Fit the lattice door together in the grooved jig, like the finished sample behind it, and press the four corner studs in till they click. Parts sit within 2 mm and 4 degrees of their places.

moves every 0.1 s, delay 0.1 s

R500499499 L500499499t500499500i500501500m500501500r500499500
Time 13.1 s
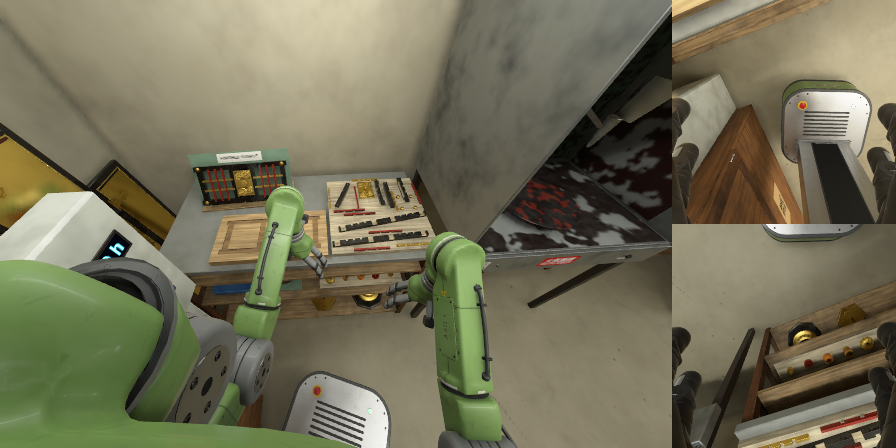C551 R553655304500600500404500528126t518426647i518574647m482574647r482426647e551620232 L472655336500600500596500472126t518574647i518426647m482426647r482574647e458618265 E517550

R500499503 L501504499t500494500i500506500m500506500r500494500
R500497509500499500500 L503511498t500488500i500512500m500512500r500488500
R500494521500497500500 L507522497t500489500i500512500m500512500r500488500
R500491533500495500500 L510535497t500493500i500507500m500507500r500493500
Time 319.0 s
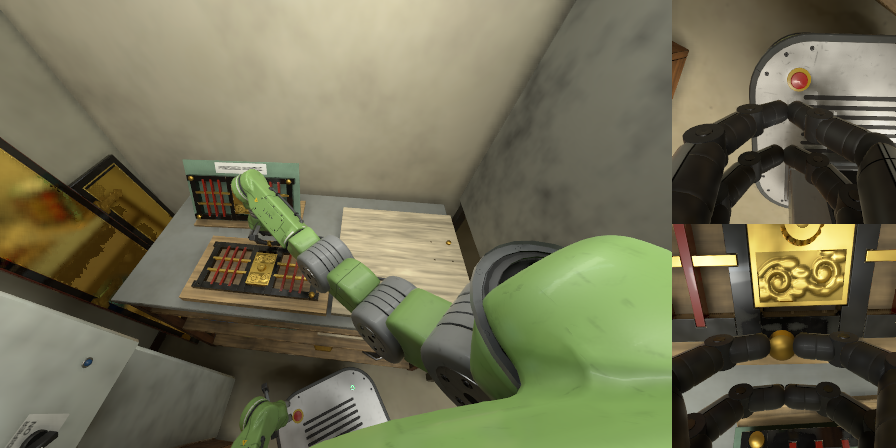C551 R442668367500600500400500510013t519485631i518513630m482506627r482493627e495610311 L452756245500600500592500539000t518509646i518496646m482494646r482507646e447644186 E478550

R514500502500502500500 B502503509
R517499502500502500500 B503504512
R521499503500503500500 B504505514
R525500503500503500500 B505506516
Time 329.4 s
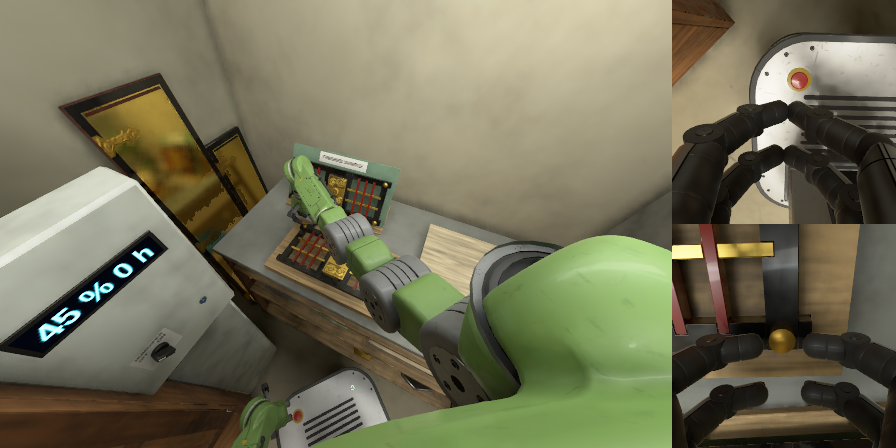C551 R471675393500600500410500544024t519480630i518520630m482519630r482481630e507608325 L452755245500600500592500539000t518509646i518496646m482494646r482507646e447644186 E478550

hold
hold
Rt500504500i500498500m500498500r500502500
Rt500506500i500495500m500495500r500504500
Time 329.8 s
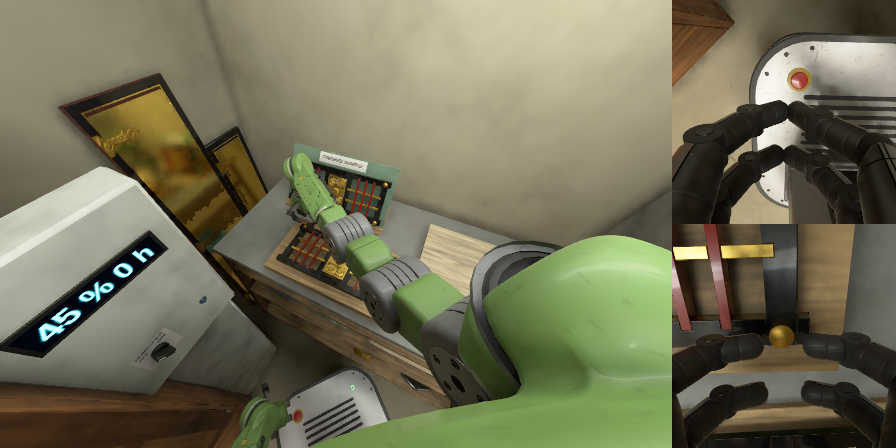C551 R471673393500600500410500544024t519480630i518520630m482519630r482481630e507608326 L452755245500600500592500539000t518509646i518496646m482494646r482507646e447644186 E478550

hold
R501499499t500504500i500495500m500495500r500504500
Ri500495500m500495500r500504500
Rt500502500i500495500m500495500r500504500
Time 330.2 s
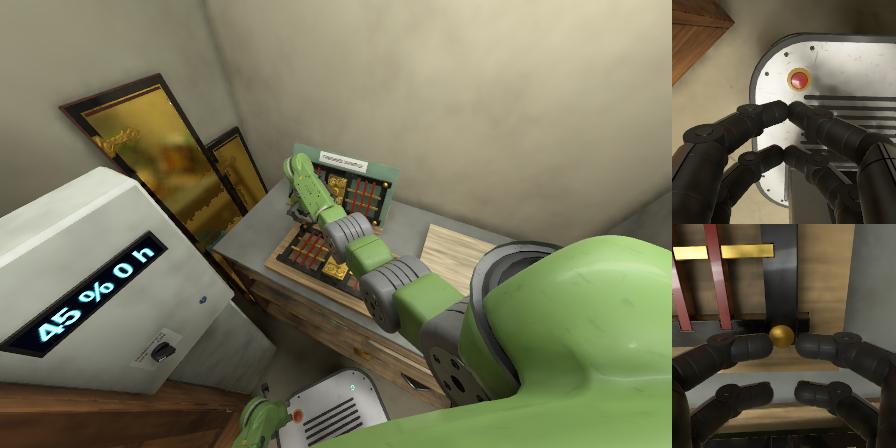C551 R471673394500600500410500544011t519487631i518514630m482513630r482486630e507607326 L452755245500600500592500539000t518509646i518496646m482494646r482507646e447644186 E478550

Rt500503500i500495500m500495500r500504500
Rt500503500i500495500m500495500r500504500
Rt500504500i500495500m500495500r500504500
Rt500504500i500495500m500495500r500504500
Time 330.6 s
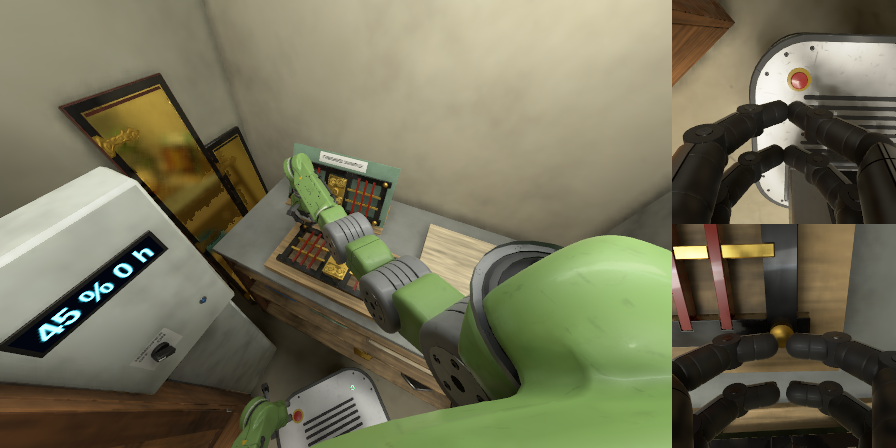C551 R471673393500600500410500544003t519490631i518509630m482508630r482490630e507607326 L452755245500600500592500539000t518509646i518496646m482494646r482507646e447644186 E478550

Rt500504500i500496500r500504500
Rt500504500r500505500
R501500499t500502498i500496498m500496498r500504498
R501502499m500495498
R501504499t500502498i500495497r500504498
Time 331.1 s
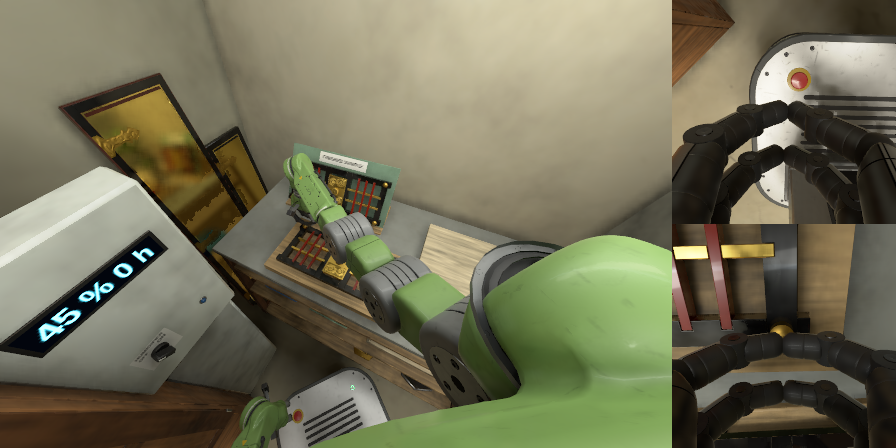C551 R471673394500600500410500544000t519493631i518506631m482506631r482493631e507608326 L452755245500600500592500539000t518509646i518496646m482494646r482507646e447644186 E478550

R501504499
R501505499i500496498r500504498
R500506499
R500508499t500505498i500492496m500492495r500508496
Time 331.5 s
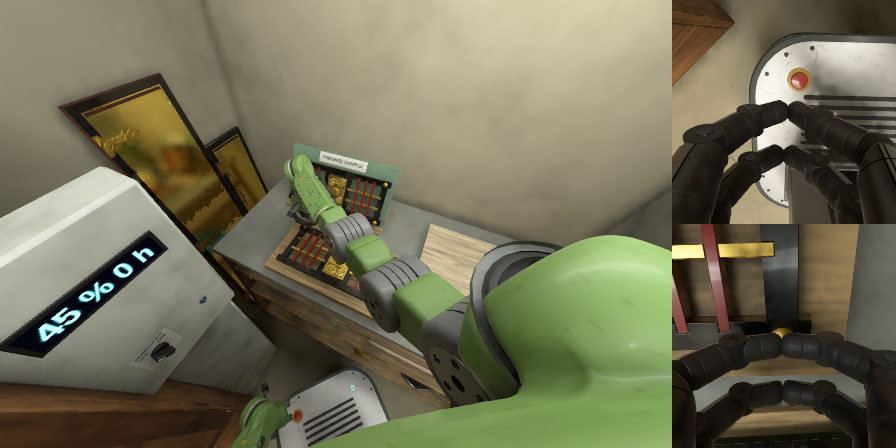C551 R471675394500600500410500544000t519493630i518505630m482505631r482493631e507608326 L452755245500600500592500539000t518509646i518496646m482494646r482507646e447644186 E478550

R501509499t500511494i500484490m500483488r500517489
R501511498t500516489i500476482m500476479r500524480
R501512498m500475479r500524480
R501512498m500476480r500523481
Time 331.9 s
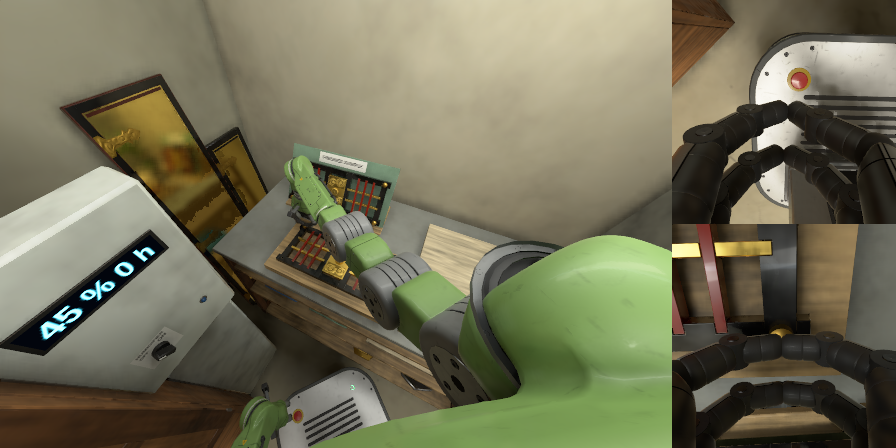C551 R470676395500600500410500544000t519493629i518505629m482504630r482494630e507607327 L452756246500600500592500539000t518509646i518496646m482494646r482507646e447644187 E478550

Rr500523482
R501512498
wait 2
R501506498
R501501498
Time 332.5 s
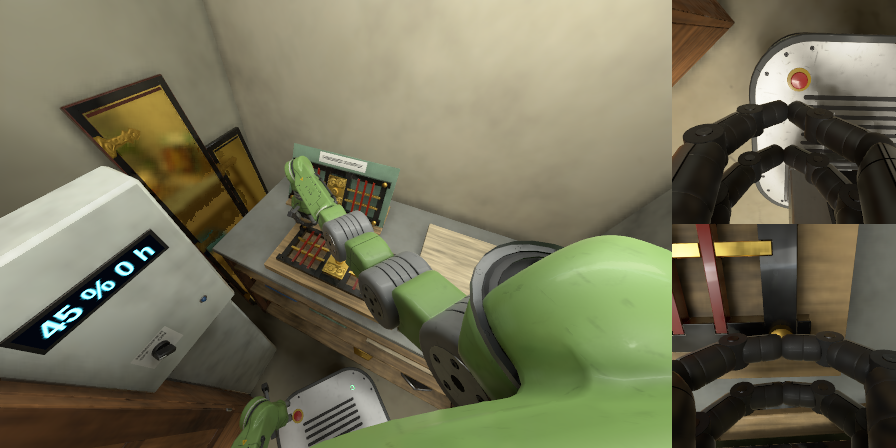C551 R470676395499600500410499544000t519493628i518505629m482504630r482494630e506607328 L452756246500600500592500539000t518509646i518496646m482494646r482507646e447644187 E478550

R501495498
R502490498m500477481
R505489496t499512492i500482487m500483486r500518487
R513492492500498500500t500504497i500494495m500495495r500507495
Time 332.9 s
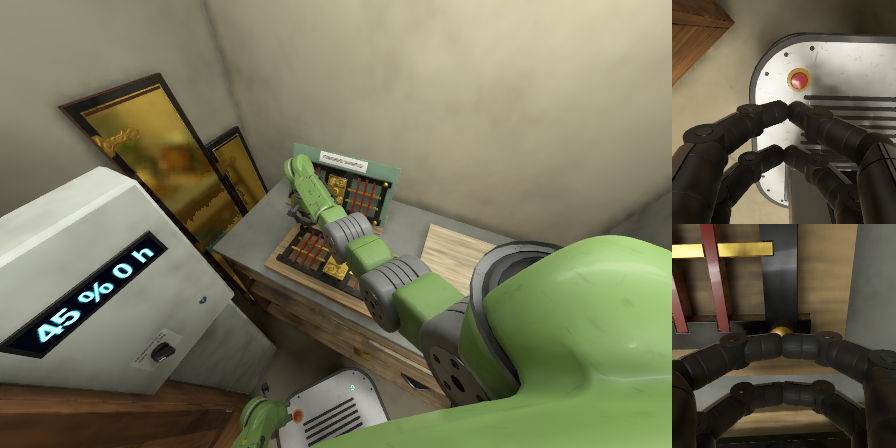C551 R471674393500600500410500544000t519494630i518505630m482504630r482494630e507608325 L452755245500600500592500539000t518509646i518496646m482494646r482507646e448644185 E478550

R525494485500496500500t500493501i500508500m500509500r500493500
R536495480500494500500t500498501i500504500m500505501r500497501
R545496476500493500500t500493501i500509501m500509501r500492501e527521473 Le500500500
R549497474499493500500t500498500i500504501m500503501r500497501
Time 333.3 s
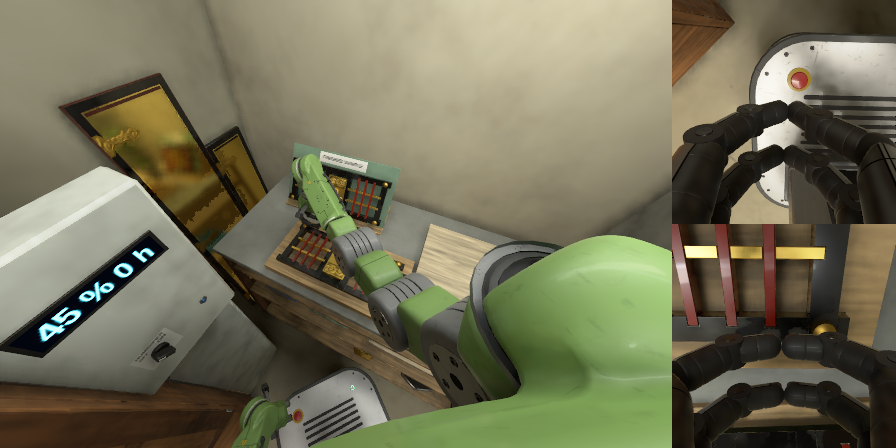C551 R480671389500600500408500539002t519490630i518508630m482509630r482491629e514616319 L452755245500600500592500539000t518509646i518496646m482494646r482507646e448644185 E478550

R551499473499492499500t500492500i500508500m500508500r500492500
R550500473499492499500t500491500i500509500m500509500r500491500
R550500473499492499500
R550500473499492499500
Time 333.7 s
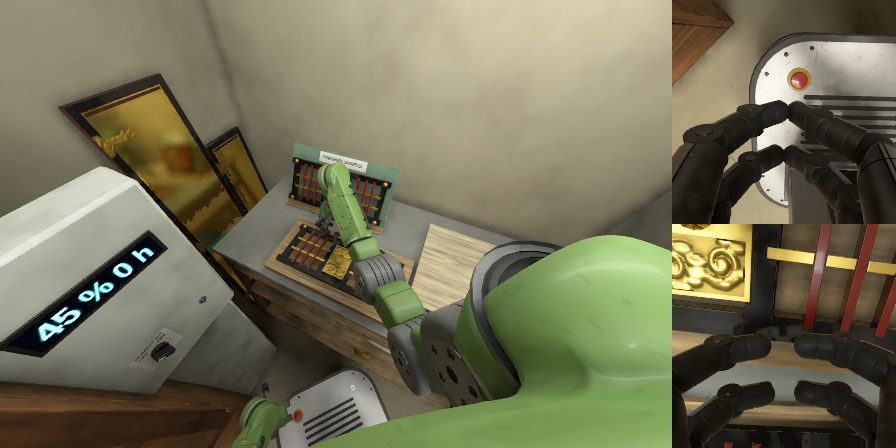C551 R500670378499600501404499529017t519483631i518516630m482516631r482484630e525623307 L452755245500600500592500539000t518509646i518496646m482494646r482507646e447644186 E478550

R551500473499492499500
R551501473499492499500
R550501473499492499500
R550500473499492499500
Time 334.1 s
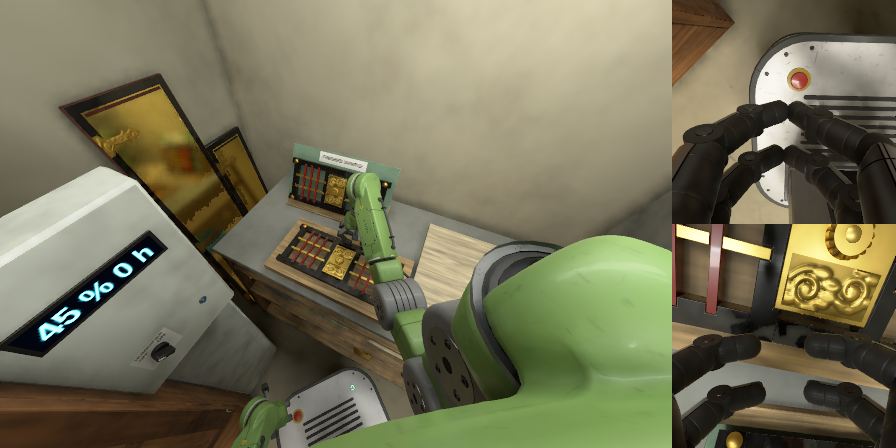C551 R520670368499600501402499518026t519479631i518521631m482521631r482479630e535626294 L452755245500600500592500539000t518509646i518496646m482494646r482507646e447644186 E478550

R551500473499492499500
R551501474499492499500
R551501476499492499500
R551500481499492499500
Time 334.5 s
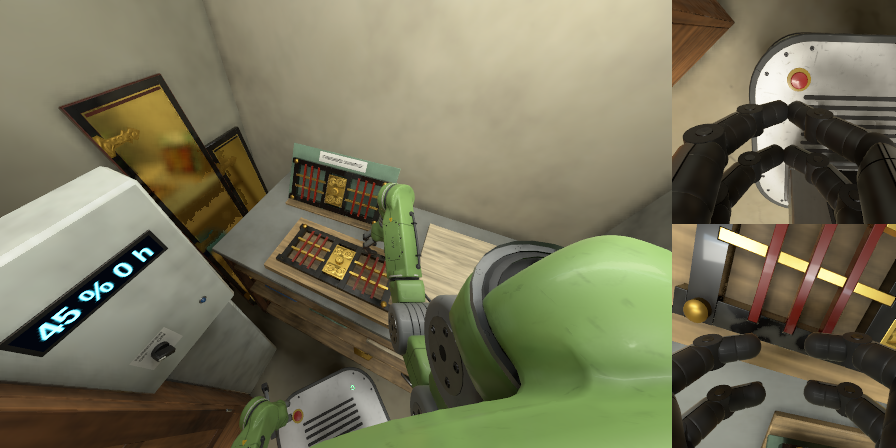C551 R543670356499600501400499505026t519479631i518521631m482521631r482479630e542627280 L452755246500600500592500539000t518509646i518496646m482494646r482507646e447644186 E478550

R552500491499492499500
R553501502499492499500
R554501511500492499500
R554501515500492499500e518491524
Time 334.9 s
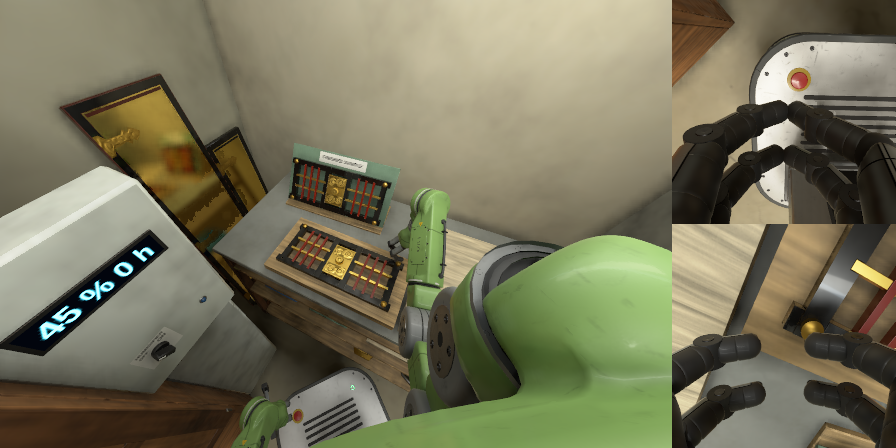C551 R565670354499600500400499494026t519479631i518521631m482521631r482479630e547625283 L452755246500600500592500539000t518509646i518496646m482494646r482507646e447644186 E478550

R555499517500492499500e521489526
R555499517500492499500e524489527
R554500517501493499500e526491527
R554499517501493499500e528489527
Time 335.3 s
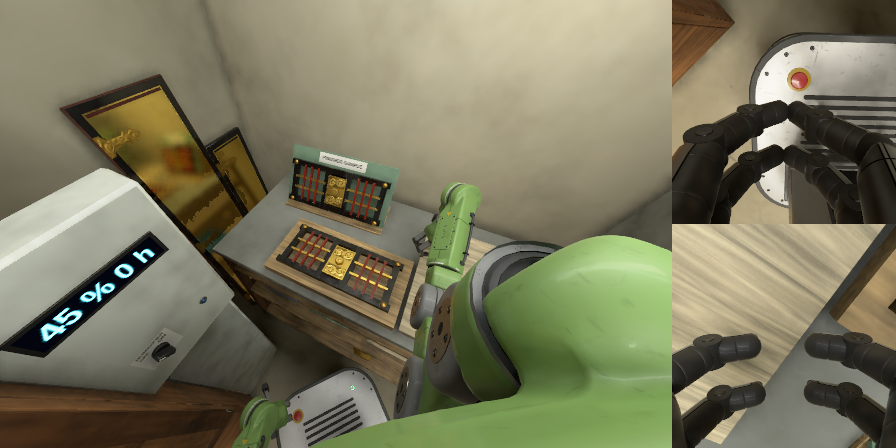C551 R587671361499600499402499482026t519479631i518521631m482521631r482479630e557620294 L452756245500600500592500539000t518509646i518496646m482494646r482507646e447645186 E478550

R554499518501492499500
R554499518501492499500
R554499517501492499500
R554498517501492499500
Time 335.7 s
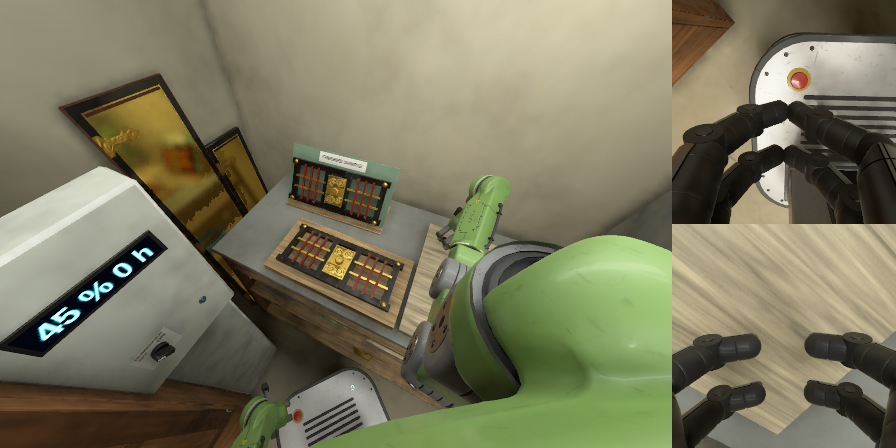C551 R606671367499600499404499473026t519479631i518521631m482521631r482479630e566616303 L452755245500600500592500539000t518509646i518496646m482494646r482507646e447644186 E478550

R552498516501492498500
R547498515501493498500
R536498511501495499500
R524498507502497499500
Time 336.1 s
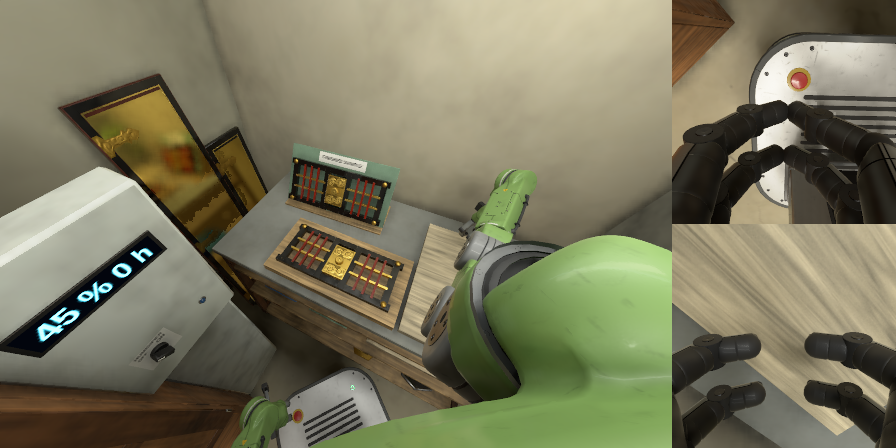C551 R629671375499600499408499462026t519479631i518521631m482521631r482479630e583604315 L451755245500600500592500539000t518509646i518496646m482494646r482507646e447644186 E478550

R512498503
hold
hold
hold
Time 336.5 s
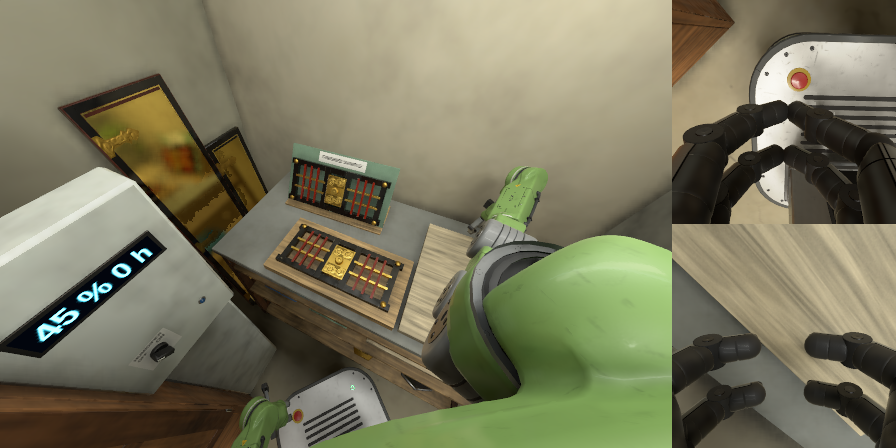C551 R633670376500600500408500460026t519479631i518521631m482521631r482479630e585603316 L451755245500600500592500539000t518509646i518496646m482494646r482507646e447644186 E478550

hold
hold
R499500500
hold
hold
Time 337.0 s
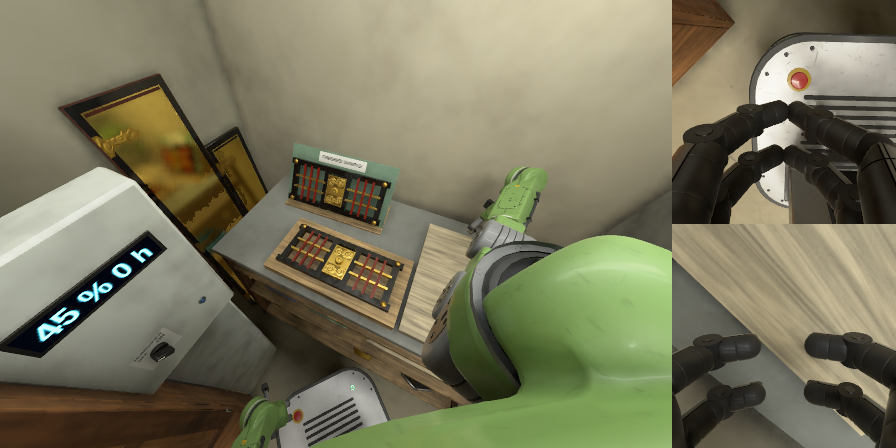C551 R633670376500600500408500460026t519479631i518521631m482521631r482479630e585603316 L451755245500600500592500539000t518509646i518496646m482494646r482507646e447644186 E478550

R499498499
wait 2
B500500496
B501501484
B502502466
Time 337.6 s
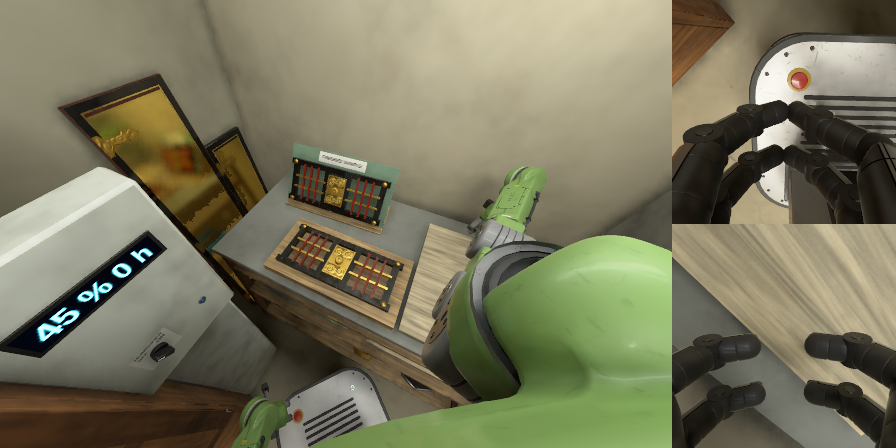C551 R633670376500600500408500460026t519479631i518521631m482521631r482479630e585603316 L452755245500600500592500539000t518509646i518496646m482494646r482507646e447644186 E478550

B502502449
B502502438
B503503432
B503503431
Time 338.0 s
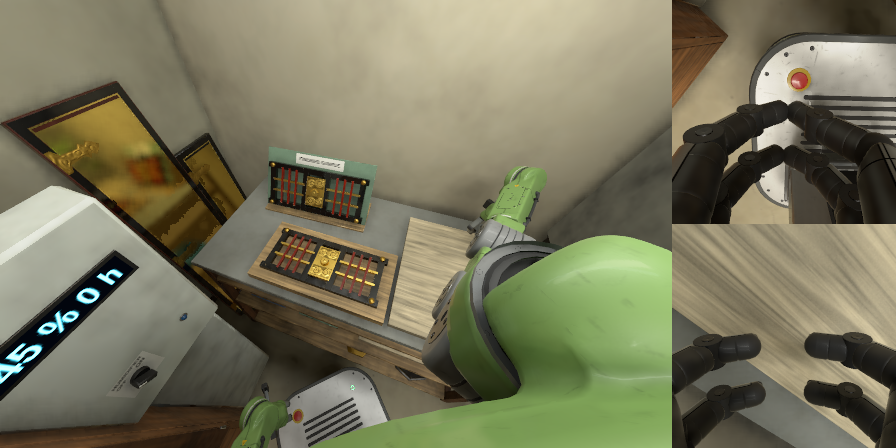C551 R633670376500600500408500460026t519479631i518521631m482521631r482479630e585603316 L452755245500600500592500539000t518509646i518496646m482494646r482507646e447644186 E478550

B502503437
B502502448
Lt500497499 B502502464
B501501482
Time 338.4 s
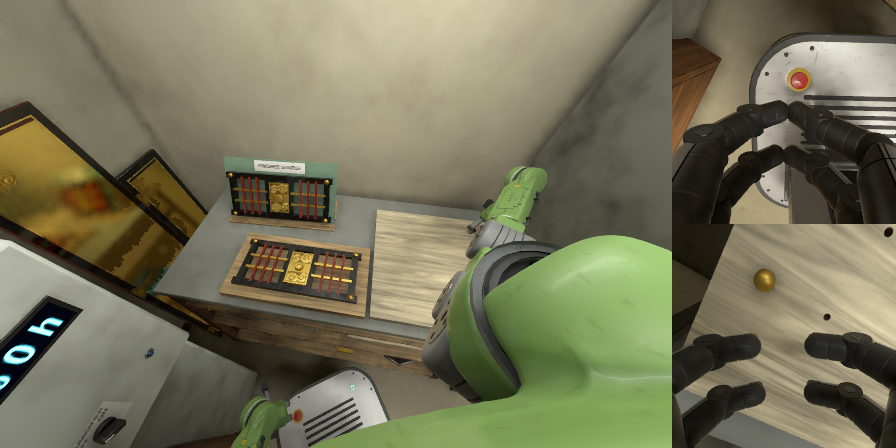C551 R633670376500600500408500460026t519479631i518521631m482521631r482479630e585603316 L451755245500600500592500539000t518509646i518496646m482494646r482507646e447644186 E478550

hold
hold
hold
hold
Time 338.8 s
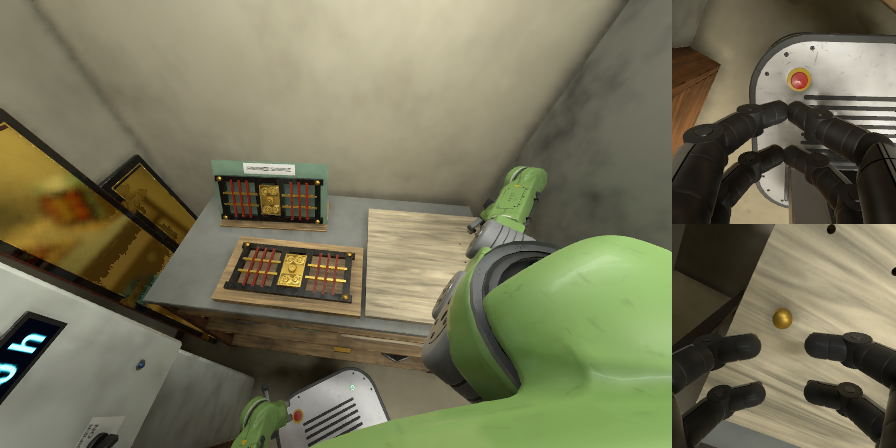C551 R633670376500600500408500460026t519479631i518521631m482521631r482479630e585603316 L452755245500600500592500539000t518508646i518496646m482494646r482507646e447644186 E478550

R500504499
R500510499 Lt500498499
R500517499
R500520499
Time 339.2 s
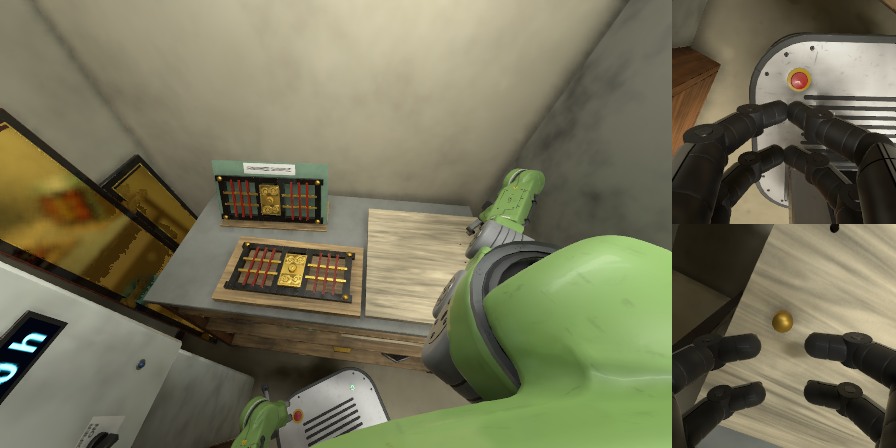C551 R633674376500600500408500460026t519479631i518521631m482521631r482479630e585604317 L452755245500600500592500539000t518509646i518496646m482494646r482507646e447644186 E478550

R500521498
R500517499
R499513499
R499508499t500504500i500497500m500497500r500502500
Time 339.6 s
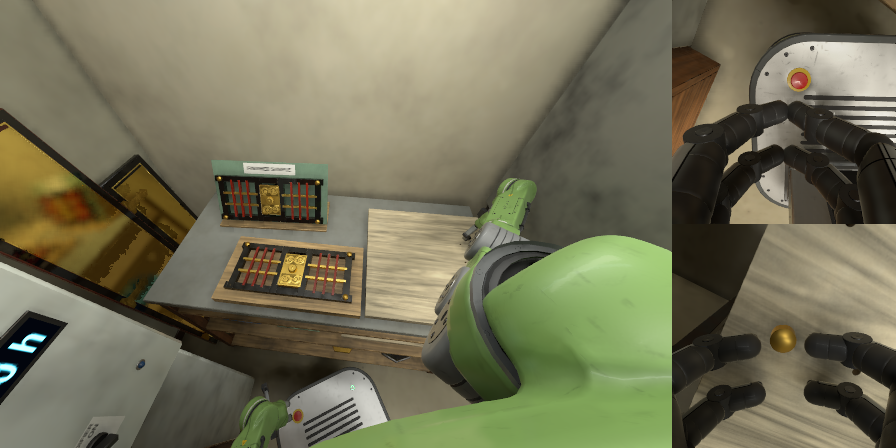C551 R633682376500600500408500460026t519479631i518521631m482521631r482479630e585606317 L451755245500600500592500539000t518509646i518496646m482494646r482507646e447644186 E478550

R500504499t500506500i500495500m500492500r500508500
R500502499i500495500m500495500r500510500
Rt500504500i500495500m500495500r500505500
Ri500495500m500495500r500504500
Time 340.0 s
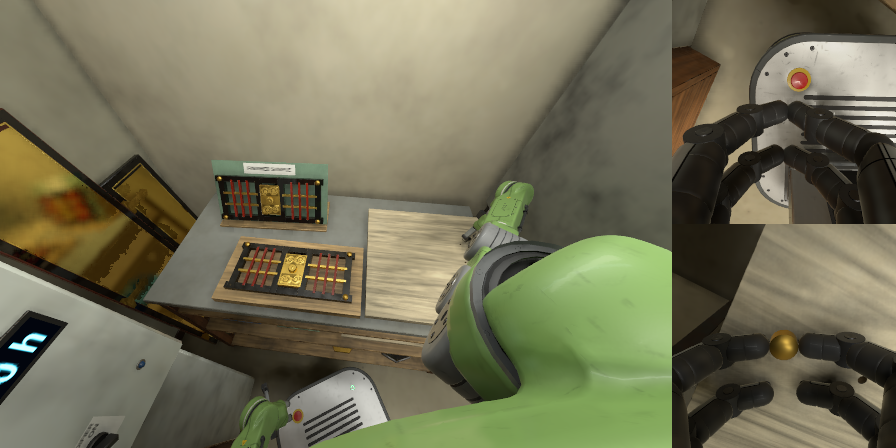C551 R634684376500600500408500460016t519484631i518516630m482515631r482487630e586607317 L452755245500600500592500539000t518509646i518496646m482494646r482507646e447644186 E478550

Rt500497500i500499500m500498500r500500501
Rt500499499i500497499m500498499r500503499
Rt500502498i500494497m500496497r500506497
Rt500505498i500492496m500494496r500508496
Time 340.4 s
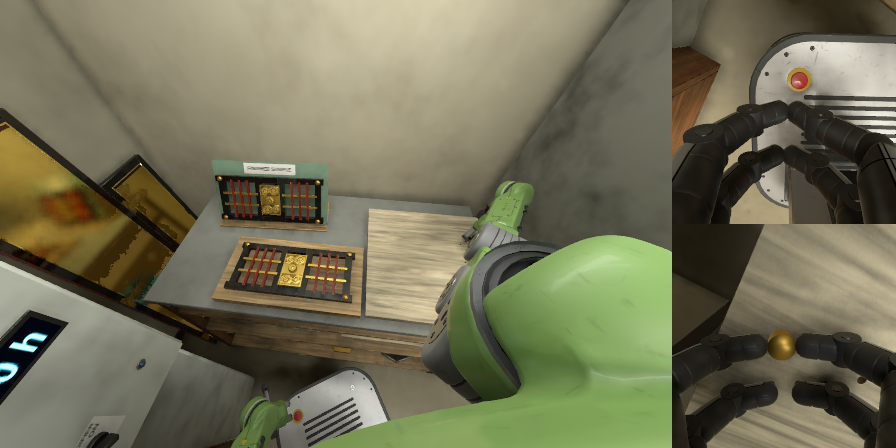C551 R633684376500600500408500460015t519483630i518514630m482512630r482489630e586607317 L452755245500600500592500539000t518509646i518496646m482494646r482507646e447644186 E478550

R499499499
R499496499t500506498i500492497m500495498r500505498
R499492499i500492497
R500486499r500504499
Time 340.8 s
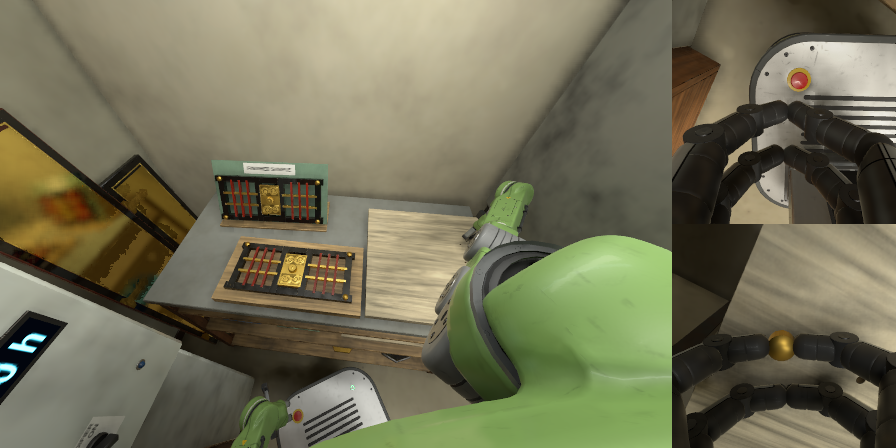C551 R633683376500600500408500460013t519485630i518513630m482507627r482495627e585607317 L451755245500600500592500539000t518509646i518496646m482494646r482507646e447644186 E478550

R500481499i500491496m500497499
R499477499
R498476499
R492478497
